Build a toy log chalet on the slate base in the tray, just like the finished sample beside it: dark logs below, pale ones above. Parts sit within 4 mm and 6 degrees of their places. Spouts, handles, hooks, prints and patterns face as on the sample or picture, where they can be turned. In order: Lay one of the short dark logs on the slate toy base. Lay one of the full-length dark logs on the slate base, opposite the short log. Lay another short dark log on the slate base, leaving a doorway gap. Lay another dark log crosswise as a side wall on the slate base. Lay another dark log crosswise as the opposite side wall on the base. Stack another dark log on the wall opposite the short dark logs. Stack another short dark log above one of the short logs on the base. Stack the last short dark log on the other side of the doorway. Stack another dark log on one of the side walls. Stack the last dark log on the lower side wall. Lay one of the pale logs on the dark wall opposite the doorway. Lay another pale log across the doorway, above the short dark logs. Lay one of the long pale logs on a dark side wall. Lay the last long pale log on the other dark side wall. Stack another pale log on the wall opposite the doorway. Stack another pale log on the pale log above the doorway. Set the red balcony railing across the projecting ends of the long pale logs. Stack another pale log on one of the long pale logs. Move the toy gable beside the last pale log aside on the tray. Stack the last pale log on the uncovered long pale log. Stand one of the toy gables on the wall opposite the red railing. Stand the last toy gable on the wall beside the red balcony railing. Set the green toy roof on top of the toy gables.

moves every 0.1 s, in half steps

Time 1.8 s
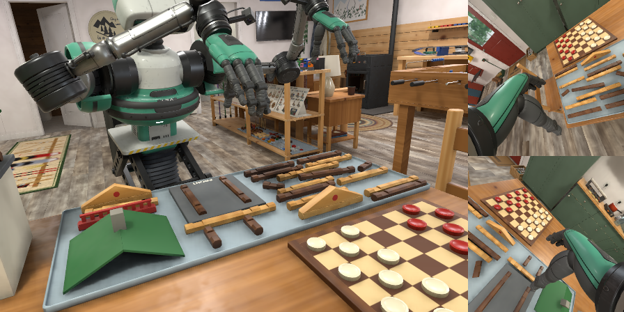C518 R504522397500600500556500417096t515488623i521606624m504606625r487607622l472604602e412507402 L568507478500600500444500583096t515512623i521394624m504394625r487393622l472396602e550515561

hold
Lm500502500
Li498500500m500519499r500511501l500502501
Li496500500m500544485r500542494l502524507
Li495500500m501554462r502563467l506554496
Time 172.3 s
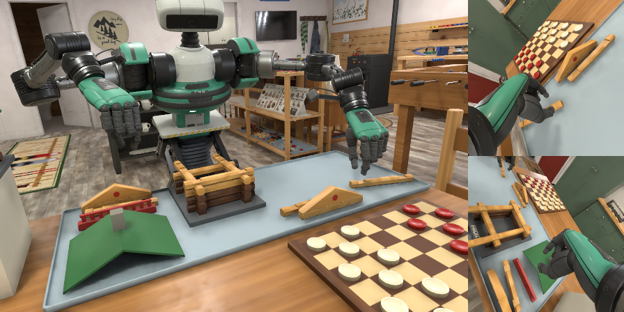C518 R442538400500600500585500447012t515528625i515566626m506543574r490540566l478539559e362512466 L572568423500600500483500599013t515472625i515433626m506457574r490460566l479461560e576515532

L576522517500506500500
L549514510
L529508507500502498500
L514502503
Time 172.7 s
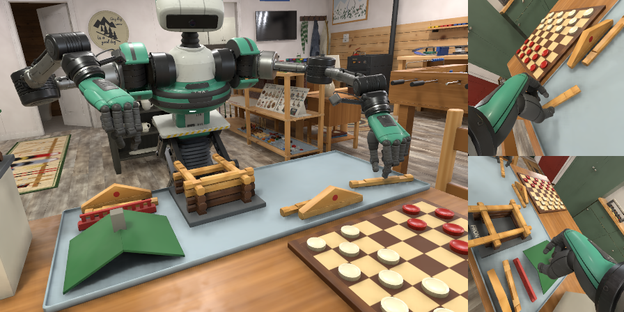C518 R442539400500600500585500447012t515528625i515566626m506543574r490540566l478539559e362513466 L587572426500600500487500599013t515472625i515433626m506457574r490460566l479461560e577518534

hold
hold
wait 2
L500508500
L498516500500500502500
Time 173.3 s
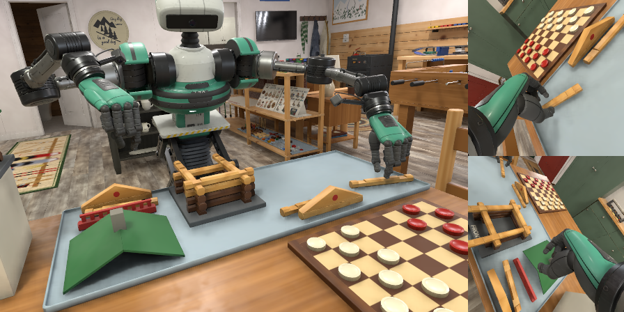C518 R442539400500600500585500447012t515528625i515566626m506543574r490540566l478539559e362512466 L588573426500600500487500599013t515472625i515433626m506457574r490460566l479461560e577518534

L498522500
L500520500
L500514500
L500508500
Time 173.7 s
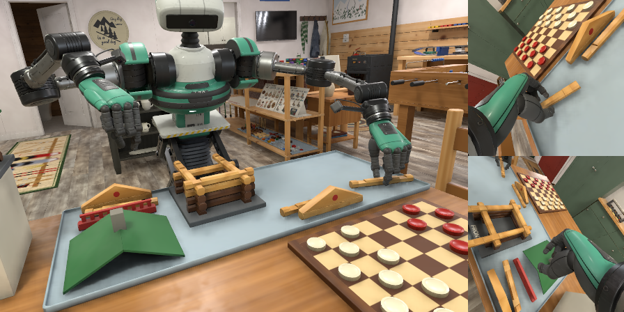C518 R442539400500600500585500447012t515528625i515566626m506543574r490540566l478539559e362512466 L588577426499600500487500599013t515472625i515433626m506457574r490460566l479461560e577520534

L500504500
hold
hold
hold
Lt500495500i500507500
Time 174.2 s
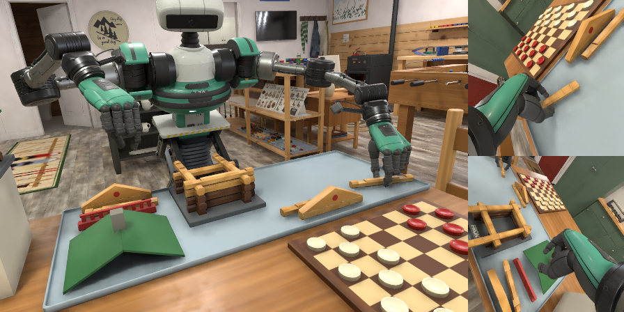C518 R442539400500600500585500447012t515528625i515566626m506543574r490540566l478539559e362512466 L588578426499600500487500599013t515472625i515433626m506457574r490460566l479461560e576520534

hold
Lt500495500i501508500
Lt499499500i500503499
Lt500495499i501507498m500500499l500500499
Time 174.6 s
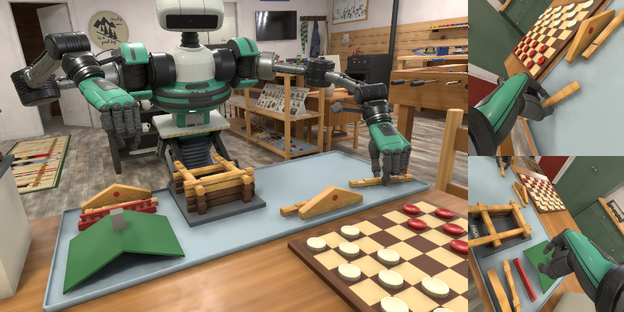C518 R442539400500600500585500447012t515528625i515566626m506543574r490540566l478539559e362512466 L588578426499600500487500599006t515469625i516439626m506456574r490460566l479461560e576520534

Lt501490497i502510497m500500497r500500497l500500497
L500492502i501509497l501500497
L500480502t501489497i501510497m500500497r500500497
L485462501500498500500t501490497m500500497r500500497l501499497
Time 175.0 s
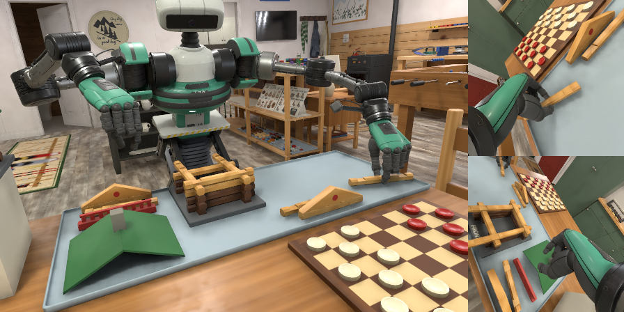C518 R442539400500600500585500447012t515528625i515566626m506543574r490540566l478539559e362513466 L588576426499600500487500599005t515468625i516440626m506456571r490460563l479461557e577520534

L460448503500496500500m500500497e508472508
L431442504498494500500m500500497r500500497l500500498e510468511
L402450505500494500500m500500497r500499497l500500498e505474505
L384458505500492500500
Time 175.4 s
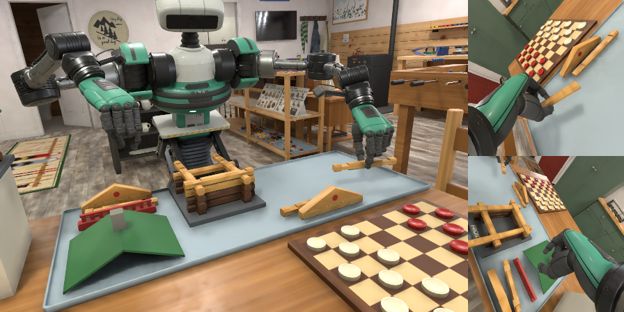C518 R442539400500600500585500447012t515528625i515566626m506543574r490540566l478539559e362513466 L574565427499600499483501599005t515468624i515440626m506456567r490460559l479460554e578514536

L377466505500492500500m500500497r500499498l500499498
L375474507500490500500
L373478506500490500500e484488465
L373480504500490502500m500499498r500499499l500499499e477486457
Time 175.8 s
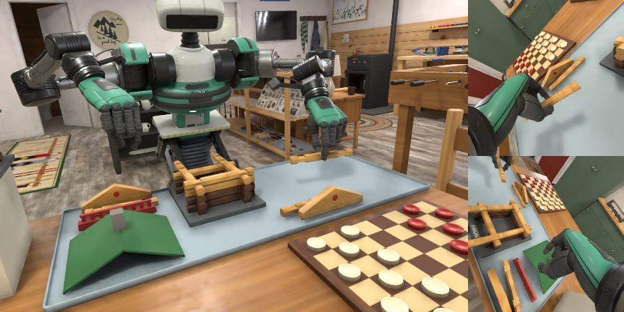C518 R442539400500600500585500447012t515528625i515566626m506543574r490540566l478539559e362513466 L550560428500600499477501597005t515468624i515440626m507456565r490459557l478459552e576511531

L373484506500492502500e469490449
L371486506500492500500e462492443
L371490506500490500500r499498499e454492437
L373492506500490500500e444494433
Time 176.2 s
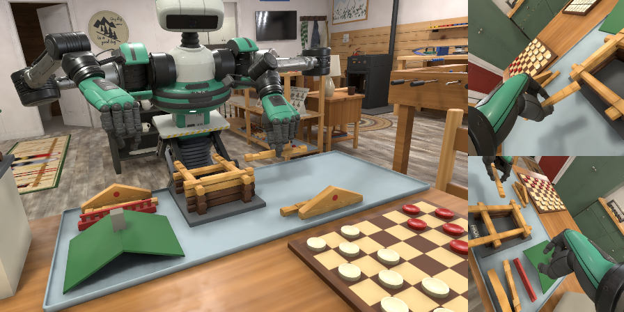C518 R442539400500600500585500447012t515528625i515566626m506543574r490540566l478539559e362513466 L519557429500600499470501595006t515468624i515440626m507455563r490458556l478458551e568510519

L373492504500492500500e436494433
L375498507500492500500e429496435
L379500506500492502500e424498440
L394506505500492502500e426502449
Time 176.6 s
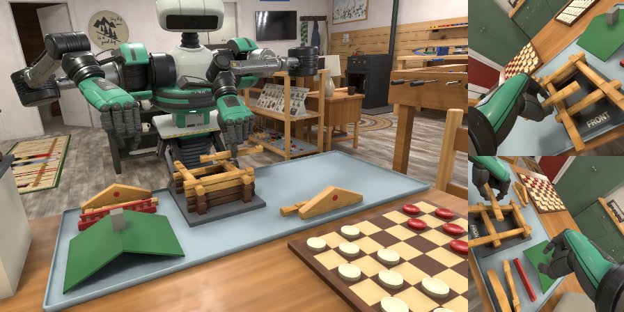C518 R442539400500600500585500447012t515528625i515566626m506543574r490540566l478539559e362513466 L492556431500600498464501593006t515468624i515440626m507455563r490457556l478458551e553509505

L415510504500494500500e435504462
L439512504500496500500e451504474
L464512504
L483510502
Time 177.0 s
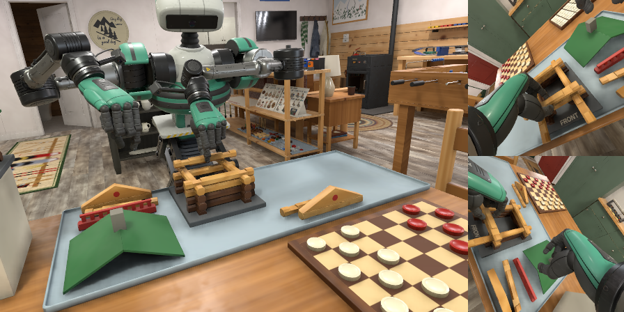C518 R442539400500600500585500447012t515528625i515566626m506543574r490540566l478539559e362513466 L478559431500600499460501592006t515468624i515440626m507455563r490457556l478458551e542509499

L494504501498500500500
hold
hold
hold
hold
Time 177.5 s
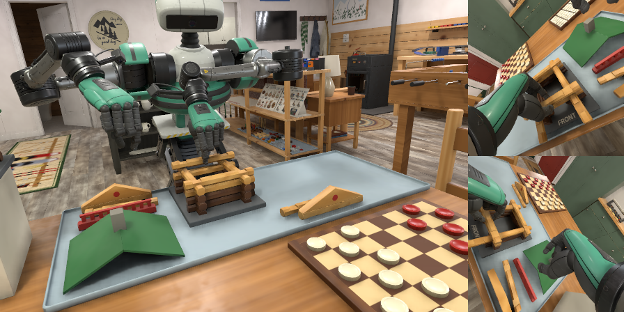C518 R442539400500600500585500447012t515528625i515566626m506543574r490540566l478539559e362513466 L477559431500600498460502592006t515468624i515440626m507455563r490457556l478458551e542510499

L500500498505498503500
L502502499509498504500
L502506499
L500508500
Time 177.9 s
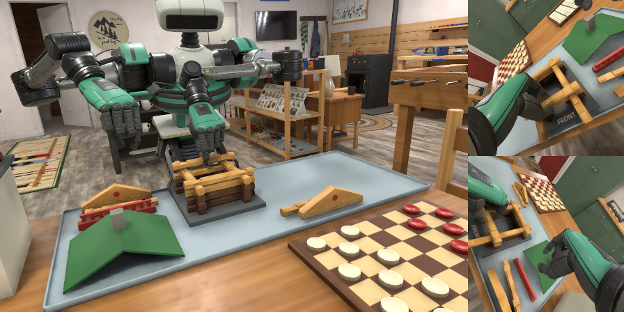C518 R442539400500600500585500447012t515528625i515566626m506543574r490540566l478539559e362513466 L478560431498600502460497591006t515468624i515440626m507455563r490457556l478458551e541511499

L500506502
L500504502
L500504500
hold
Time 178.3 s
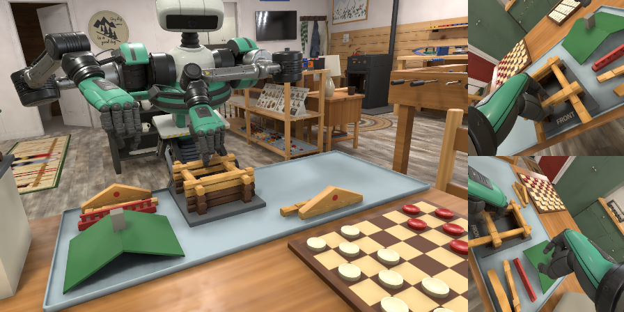C518 R442539400500600500585500447012t515528625i515566626m506543574r490540566l478539559e362513466 L477561431498600502460497591006t515468624i515440626m507455563r490457556l478458551e541511499

hold
hold
Rt501503499i500497499 L500500502t501495499i501505499
Rt501507498i501493498m500500498r500500499l500500499 Lt501500500i500501500
Rt500502500i500498500m500501500r500500501l501500500 Lt500501500i500499500
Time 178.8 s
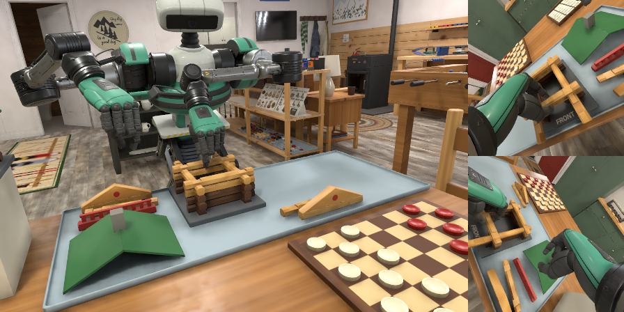C518 R442539400500600500585500447007t515531624i516563625m506543574r490540565l478539559e362513466 L477562431498600502460497591007t516468625i516439626m507455563r490457556l478458551e541511499

Rt500503499i500497499m500500499r500500499l501500499 Lt500502500i500499500
Rt500505499i500495499m500500497r500500497l501500497 Lt500502500i500498500
Rt500498501i499501501m500500501r500500501l500500501 Lt500503500i500498500
Rt500499500i500501500m500500501r500500501l500500501 Lt500503500i499495499m500502503r500501504l500501503
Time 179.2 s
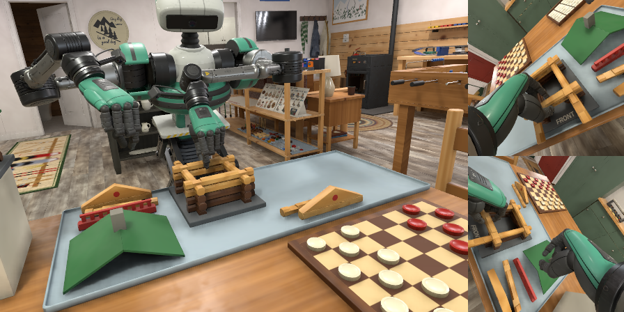C518 R442539400500600500585500447002t515534623i516559624m506544572r490540564l479539557e362513466 L477562431498600502460497591010t515471625i516437626m507455563r490457556l478458551e541511499

Rt500496501i500504501m500500502r500500502l500500502 Li500496499m500501504
Rm500500501 Li500498500m500501507r500502507l501502506
Ri499502501 Lm500500506
Li500501500m500500503r500499503l500500503
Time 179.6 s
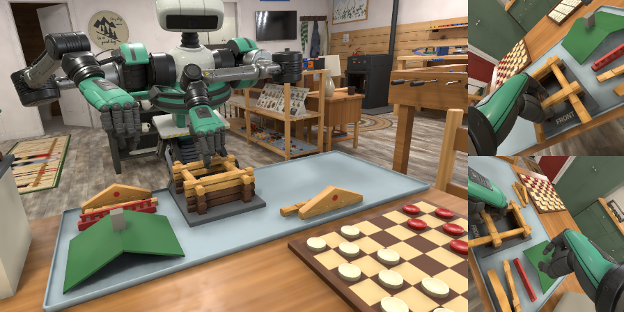C518 R442539400500600500585500447008t515531624i516563625m506544574r490540566l479539559e362513466 L477562431498600502460497591013t515473625i515433626m507457570r490459563l479461557e541511499

L500498500m500500502r500500502l500500502
R498504500500502500500 L504490501m500500502
R496510499500506500500 L508480502500502500500
R490524500500514500500 L527470507500508500500m500500502r500501501l501500501
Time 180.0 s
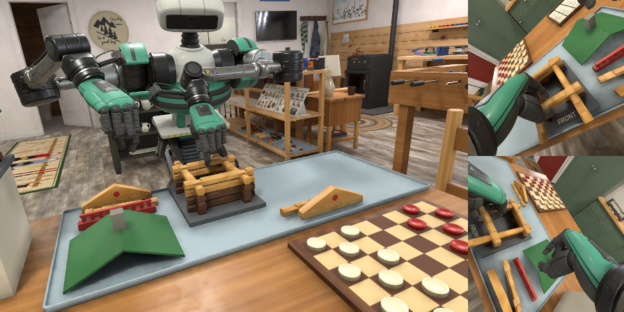C518 R442540400500600500584500445008t515530624i515563626m506544574r490540566l479539559e361513466 L478560431498600502460497592013t515473625i515434626m507457572r490459565l478461559e542511499

R484540498500524500500 L555464511500518500500
R480556497500534500500 L583464514500526500500r500500501
R476568498500540500500 L604472519500532500500m499500501e598490571
R474574498500542500500 L616480522500536502500e598494586
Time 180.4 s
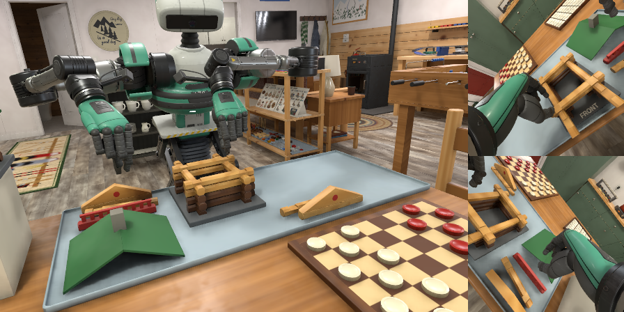C518 R438551399500600500569500427008t515530624i515563626m506544574r490540566l479539559e357514471 L495553434499600502477498597013t515473625i515434626m506457574r490460566l479461560e558508509

R472572495500542500500 L618488523500538502500e590502594
R476564496500538500500 L616494522500536500500
R480554497500532500500 L612500521498534500500
R486538497498524501500 L599502518498532500500
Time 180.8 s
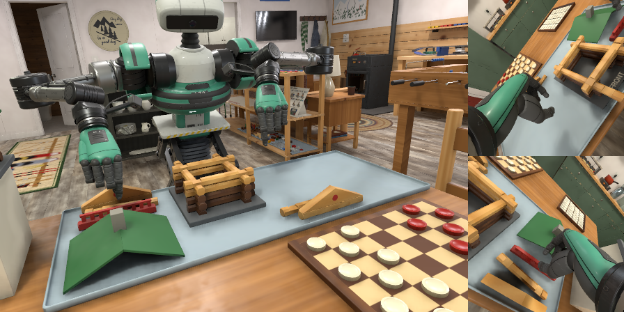C518 R432565398501600500546500411008t515530624i515563626m506544574r490540566l479539559e355516473 L520551439499600500504500600013t515473625i516434626m506457574r490460566l479461560e575510529

R490524500500514502500 L583506516500526500500
R494512501500508500500 L559508510500518500500
L535510507500512500500
R500500500 L518508502
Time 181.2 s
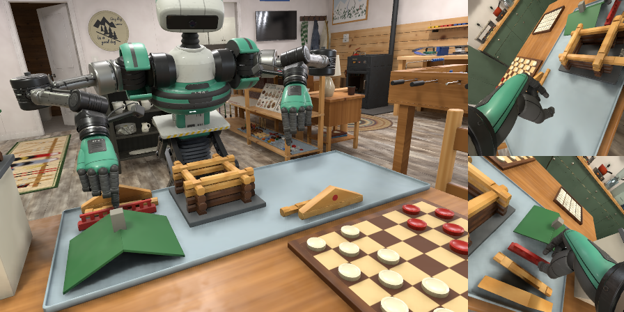C518 R431569398500600500539500408008t515530624i515563626m506544574r490540566l479539559e354516474 L533553441498600500519501598013t515473625i516434626m506457574r490460566l479461560e580512539

hold
L502500500
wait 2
R500508500
R500516502
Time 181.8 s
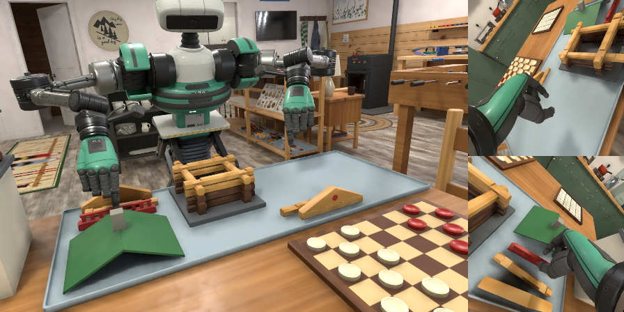C518 R431569398500600499539499408008t515530624i515563626m506544574r490540566l479539559e355516473 L534553441498600500519500598013t515473625i516434626m506457574r490460566l479461560e580512540

R500518502
R500514500
R500512500
R500508502
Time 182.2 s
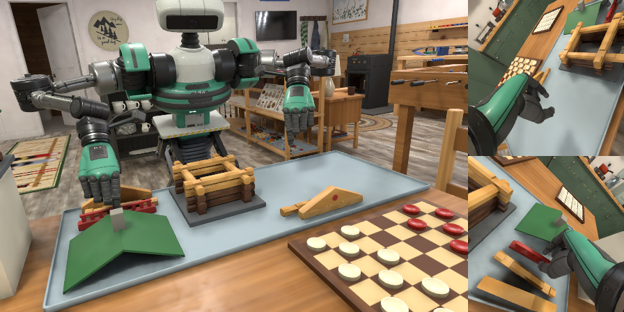C518 R431573398500600500539500408008t515530624i515563626m506544574r490540566l479539559e355517473 L534553441498600500519500598013t515473625i516434626m506457574r490460566l479461560e580512540

hold
R500500500
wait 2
Rt500502500i501496500
Rt500505500i501494500
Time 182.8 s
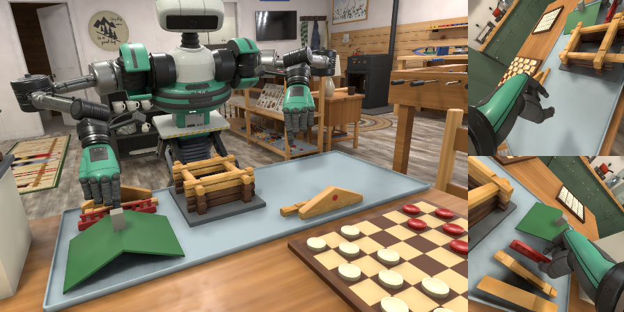C518 R431573398500600500539500408008t515530624i515563626m506544574r490540566l479539559e355517473 L534553441498600500519500598013t515473625i516434626m506457574r490460566l479461560e580512540

Ri501494500
Rt500504500i501494500
Rt500504500i501494500
Ri501494499
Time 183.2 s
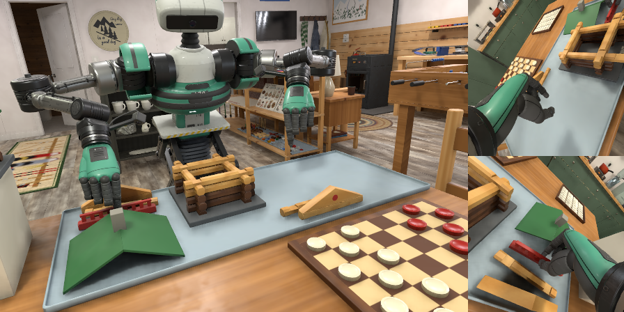C518 R431573398500600500539500408000t515535624i517556626m506544574r490540566l479539559e355517473 L534553441498600500519500598013t515473625i516434626m506457574r490460566l479461560e580512540

Rt500502499i500495498
Rt501507497i501492496m500500497r500501498l500500498
R500498500t501509497i501492497r500500497
R500486502t501510497m500500497r500500497l501500497
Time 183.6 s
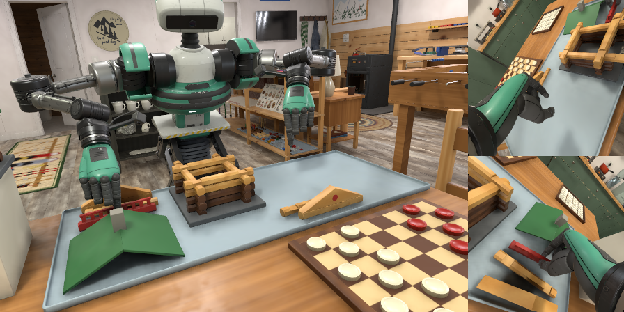C518 R431573398500600500539500408000t515536624i516554625m506544572r490540564l479539558e355517473 L534553441498600500519500598013t515473625i516434626m506457574r490460566l479461560e580512540

R501468502m500500497r500500497
R505442505i501491497m500500497r500500497l501501498
R513418514t501508498m500500497r500500497l500500498
R533408533
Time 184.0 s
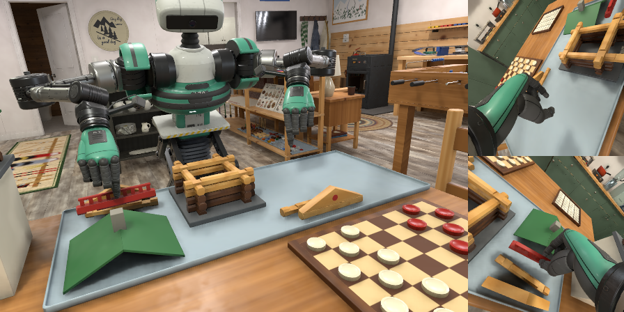C518 R432562399500600499539499408000t515536624i516554626m506544568r491540561l479540555e354515474 L534553441498600500519500598013t515473625i516434626m506457574r490460566l479461560e580512540

R553410552m500500497r500500497l500500498
R572430569e523490475
R583454580i501492497m500500497l500501498
R588478587r499501498
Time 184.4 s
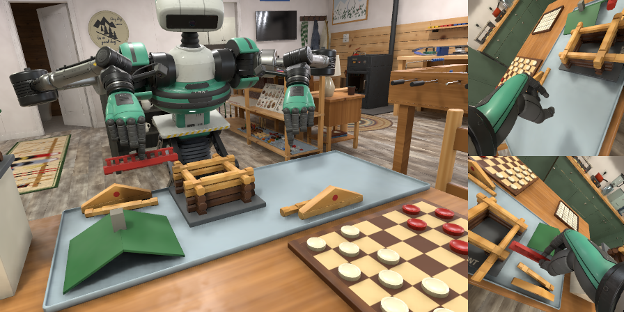C518 R447547413500600499539499408000t515536624i516554626m506544565r491540558l479540553e359514469 L534553441498600500519500598013t515473625i516434626m506457574r490460566l479461560e580512540

R589496590
R586510585m500501498r500501499l500501499
R580520577e564514456
R566526566r500502499l500501499
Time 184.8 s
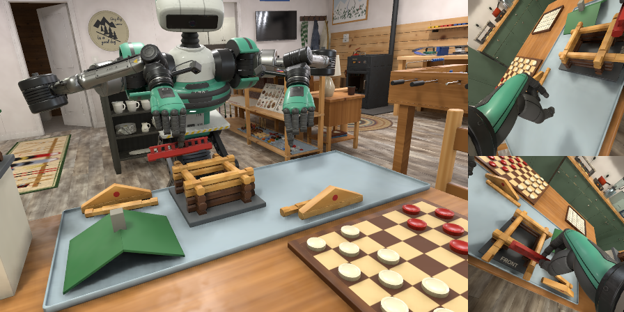C518 R465549431500600499539499408000t515536624i516554625m506545563r490541557l478541551e371517459 L534553441498600500519500598013t515473625i516434626m506457574r490460566l479461560e580512540

R550528549
R530526530502498500500
R513520515
R504510507
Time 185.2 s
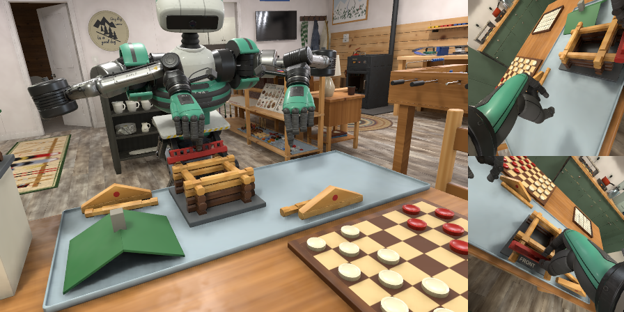C518 R473554439500600500540500408000t515536624i516554625m506545562r490543556l478542551e379520455 L534553441498600500519500598013t515473625i516434626m506457574r490460566l479461560e580512540

hold
R500500500
hold
hold
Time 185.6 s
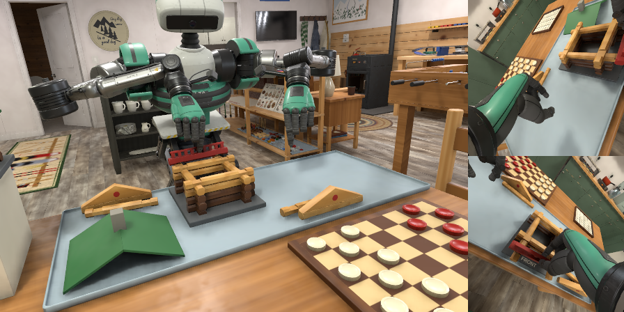C518 R473555439500600500540500408000t515536624i516554625m506545562r490543556l478542551e379520455 L534553441498600500519500598013t515473625i516434626m506457574r490460566l479461560e580512540

R501502494511506505500
R502504490521508507500
R501504494515506506500
hold
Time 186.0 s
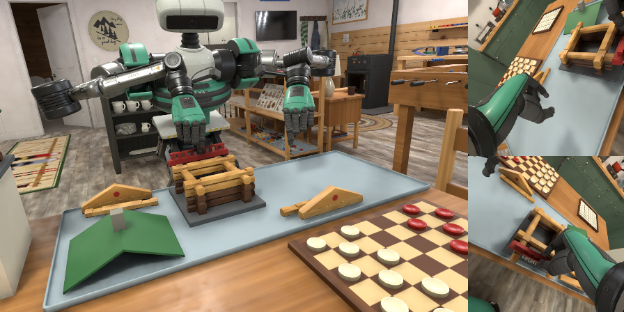C518 R473555438497600509536510407000t515536624i516554625m506545562r490543556l478542551e381521454 L534553441498600500519500598013t515473625i516434626m506457574r490460566l479461560e580512540

R500500502
R500502500
R500506500
R500508500
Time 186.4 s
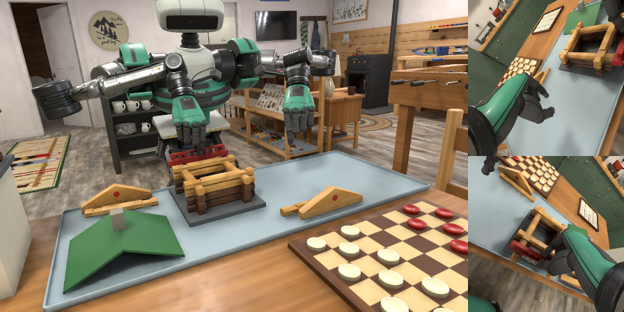C518 R473556438496599510535511407000t515536624i516554625m506545562r490543556l478542551e382521454 L534553441498600500519500598013t515473625i516434626m506457574r490460566l479461560e580512540

R500506500
R500504502 L500500502
R500504502
R500504500 L500500500
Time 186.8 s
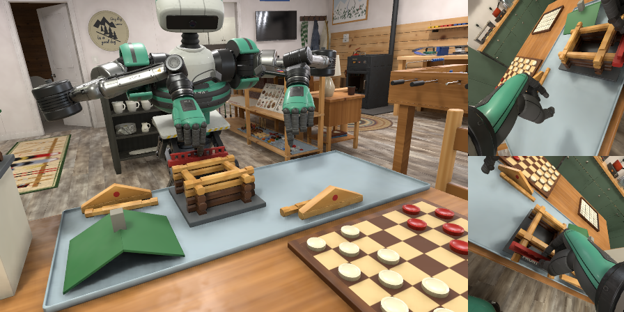C518 R473557438496599510535510407000t515536624i516554625m506545562r490543556l478542551e382521454 L534553441498600500519500598013t515473625i516434626m506457574r490460566l479461560e580512540

hold
hold
R500500500t501509497i501494498
R498496500
